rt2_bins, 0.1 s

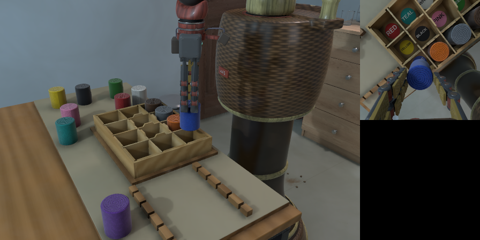R 426 201 934, 0 0 -100, -50 -87 0, 54. Base. Camera 757 877 1257, -36 -81 -45, -91 41 0

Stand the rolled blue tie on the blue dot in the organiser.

0 128 128 118 128 128 128 159 128 128 128
